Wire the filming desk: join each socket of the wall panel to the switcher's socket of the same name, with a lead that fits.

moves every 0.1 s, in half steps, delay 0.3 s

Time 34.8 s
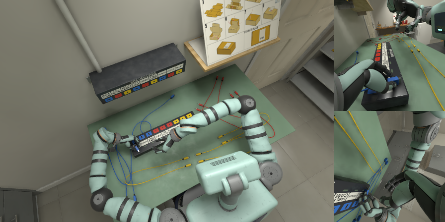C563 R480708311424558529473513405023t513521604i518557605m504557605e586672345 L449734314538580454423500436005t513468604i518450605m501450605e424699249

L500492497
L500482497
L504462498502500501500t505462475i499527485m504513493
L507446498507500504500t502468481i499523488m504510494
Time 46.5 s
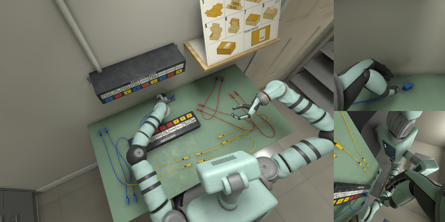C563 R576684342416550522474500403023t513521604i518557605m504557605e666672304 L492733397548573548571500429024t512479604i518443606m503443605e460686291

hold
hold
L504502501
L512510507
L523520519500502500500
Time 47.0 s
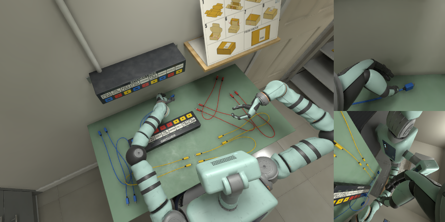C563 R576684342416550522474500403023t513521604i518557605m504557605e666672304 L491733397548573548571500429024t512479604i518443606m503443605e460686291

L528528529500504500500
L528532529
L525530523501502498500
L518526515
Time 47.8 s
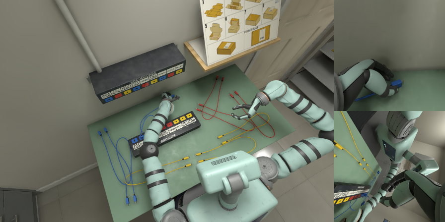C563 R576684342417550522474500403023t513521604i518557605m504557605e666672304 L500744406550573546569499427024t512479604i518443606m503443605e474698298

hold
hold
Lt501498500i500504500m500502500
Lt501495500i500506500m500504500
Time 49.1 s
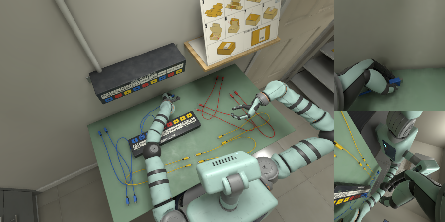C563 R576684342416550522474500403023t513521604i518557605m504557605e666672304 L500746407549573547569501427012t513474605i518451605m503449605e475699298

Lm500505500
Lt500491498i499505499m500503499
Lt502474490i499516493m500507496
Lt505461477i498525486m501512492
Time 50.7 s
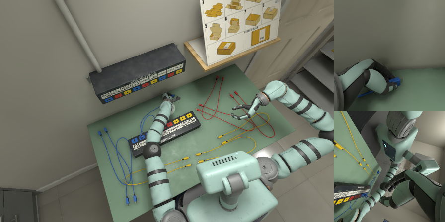C563 R576684342416550522474500403023t513521604i518557605m504557605e666672304 L501746407549573547569500427005t513471604i518453605m504454605e475699298

L501440490500498494500t504468483i498520489m501513493
L500426482499490486500t503471485i498518490m501512493
L499418473498482475500m502511494
L498414459495474462500
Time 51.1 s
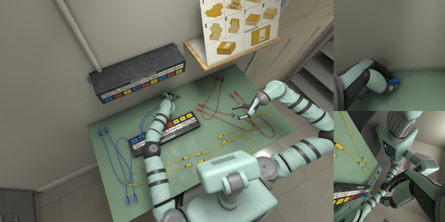C563 R576684342416550522474500403023t513521604i518557605m504557605e666672304 L501740407550573547569499427005t513471604i518453605m503454605e474695298

L500412448493468452500t504467482i497520489m500514492
L501410433491464448500t506463478i496522487m499516491
R497496497 L505410423491464445500t507460474i497525485m500517489
R484492497 L505410416491464443500m502517490
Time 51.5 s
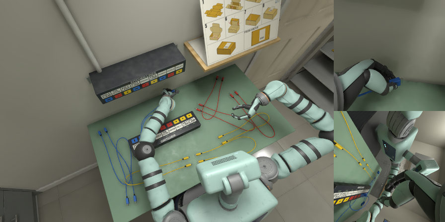C563 R576684342416550522474500403023t513521604i518557605m504557605e666672304 L501722400557561554577481440006t513472604i520454604m505453605e464682292

R466490500 L505410410491466443500i498525485e451454446
R436486504 L505412407489468441500
R410480508 L505414407488468440500
R393476512 L501416412486468439500
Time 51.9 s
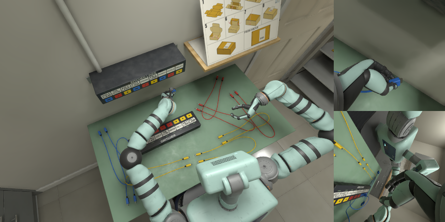C563 R573683342416550522474500403023t513521604i518557605m504557605e665673307 L502702384561539568575445464005t513471604i517453604m503454605e453670281

R383474512500500503500 L497416419486468436500
R377472509e403514594 L494420435485470437500
R379472508 L489426454485472440500
R389474508 L480440486487478450500
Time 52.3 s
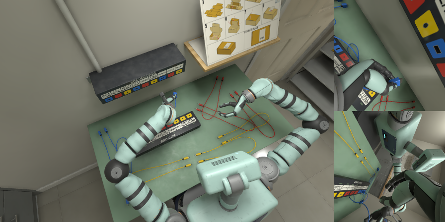C563 R553679345417551522475500403023t513521604i518557605m504557605e651680329 L503683365555518581548413486005t513471604i517453604m503454605e444665269

R403478507 L475458518489484460500
R430484506 L472474542494490476500
R456488502 L473488551498496490500
R480492499 L482494540
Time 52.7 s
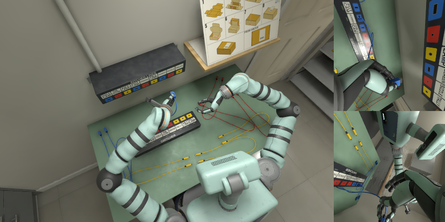C563 R527674347416550521475500403023t513521604i518557605m504557605e629679343 L499668359543506590510401502005t513471604i517453604m503454605e442664266

L489496522
L495496509t506463477i499524486m502515491
Lt504469483i499520489m501513493
Lt504471486i499518491m502512494
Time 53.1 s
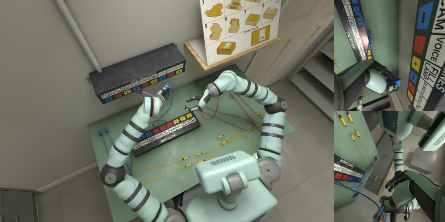C563 R519673348416550522475500403023t513521604i518557605m504557605e624678345 L494666369541505591502400504005t513471604i517453604m503454605e445666270

hold
hold
hold
R501498498
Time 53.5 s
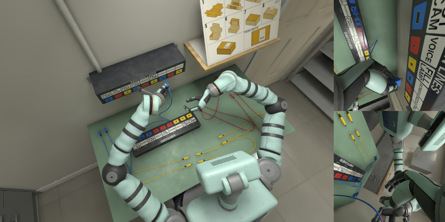C563 R519673348416550522474500403023t513521604i518557605m504557605e624678345 L493666370541505591502400504006t513472604i518454604m508453605e445666271

Lt504470485i498516492m496513493
hold
hold
hold
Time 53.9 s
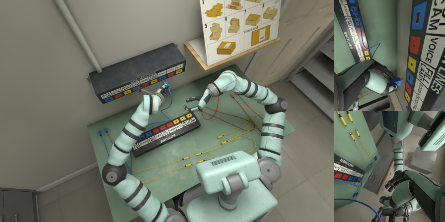C563 R519673348416550522474500403023t513521604i518557605m504557605e624678345 L493666370540504591502400504006t513472604i518454604m508453605e445666271

hold
hold
L499496502498500499500t505470485
L496496507
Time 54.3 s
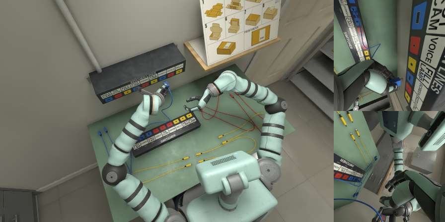C563 R519673348416550522474500403023t513521604i518557605m504557605e624678345 L493666370540504591502400504006t513472604i518454604m506453605e445666271

L494496513497498500500
L491496516
L494496516497498500500
L494496513
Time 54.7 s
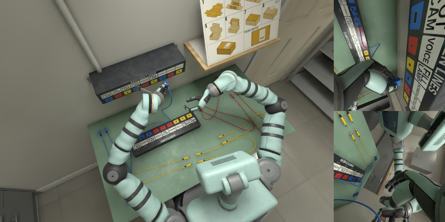C563 R519673348416550522474500403023t513521604i518557605m504557605e624678345 L492666372540506591502400505006t513472604i518454604m506453605e446666272

L495496509
L495498503
Lt507466481i498520489m498515491
R500498500 L497498503t507463477i498522487m499516490
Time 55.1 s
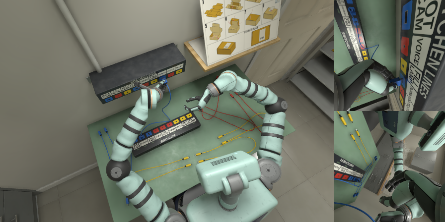C563 R519673348416550522474500403023t513521604i518557605m504557605e624678345 L491666375539507592502400507006t513472604i518454604m506453605e449665274

Lt508460473i498524485m499518489
Lm500517490
Lt508460474m502515491
hold
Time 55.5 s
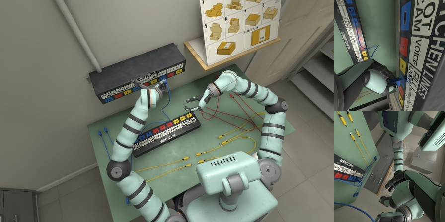C563 R519673348416550522474500403023t513521604i518557605m504557605e624678345 L491665375539507592502400507005t513472604i518454604m503454605e449666274

hold
L498500506
L497500510
L497500513
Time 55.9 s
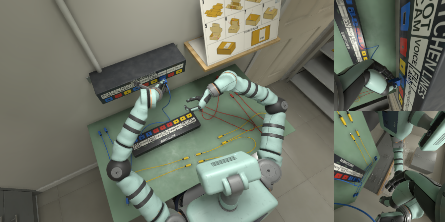C563 R519673348416550522474500403023t513521604i518557605m504557605e624678345 L491665375539507592502400507005t513472604i518454604m502454605e449666274

L497502516
L496502520
L496502520
Lt507460474i499525485m503515492
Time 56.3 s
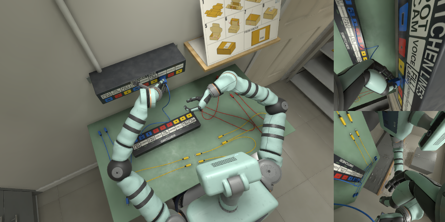C563 R519672347416550522474500403023t513521604i518557605m504557605e624678345 L490665376540507592502400507005t512472604i517454604m502454604e450666275

hold
L500500506
L501500498
L503498497
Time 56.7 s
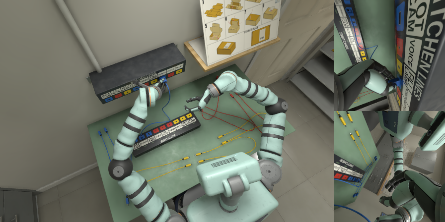C563 R519672347416550522474500403023t513521604i518557605m504557605e624678345 L490666377539507592502400507005t511471603i517454604m502453605e450666276

hold
hold
L501496496
hold
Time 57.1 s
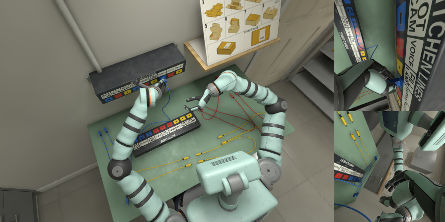C563 R519673348416550522474500403023t513521604i518557605m504557605e624678345 L490666377539507592502400507005t511471603i517454604m503453605e449666275

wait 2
Lt507464479i499522487m502514492
Lt502484494i500510496m501506497
Lt500501500i500499500m501500500
Lt500501500m501499500
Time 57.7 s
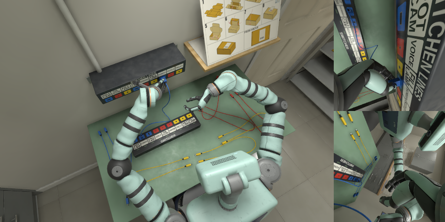C563 R519673348416550522474500403023t513521604i518557605m504557605e624678345 L490666377539507592502400507005t512471603i517454604m503453605e449666275

Lt500501500i499498500m501498500
Lt500501500i500498500m500498500
Lt500504500i500496500m500495500
Lt501506500i500492500m500491499
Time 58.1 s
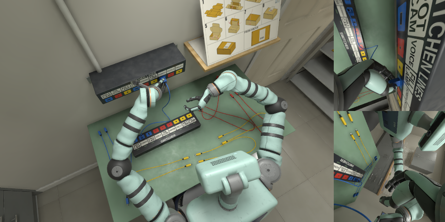C563 R519673348416550522474500403023t513521604i518557605m504557605e624678345 L490666376539507592502400507010t512474604i517451605m502451606e449665275

Lt501505500m501493499
Lt501502501i500496501m501496500
hold
hold
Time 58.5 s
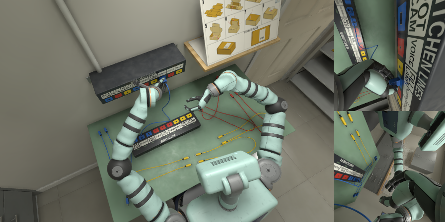C563 R519673348416550522474500403023t513521604i518557605m504557605e624678345 L490665376539507592502400507022t512478604i517444605m503444605e449665275

Li501500500
L498498490
L496498483
L494496466
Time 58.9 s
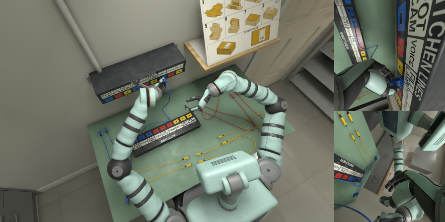C563 R519673348416550522474500403023t513521604i518557605m504557605e624678345 L490666376539507592502400507023t512479605i517443606m503443605e449666275

L493496447
L495498428498500496500
L498498412494498492500
L494502401486494483500
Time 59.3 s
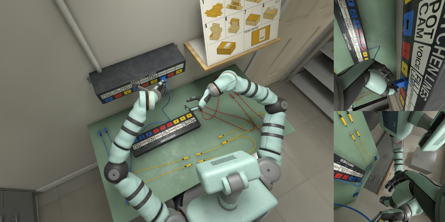C563 R519673348416550522474500403023t513521604i518557605m504557605e624678345 L489666370539507592502400507023t512479605i518443605m503443605e444665270

L489508392478490471500
L479514385468488460500
L468518382463486454500
L461522381460484451500
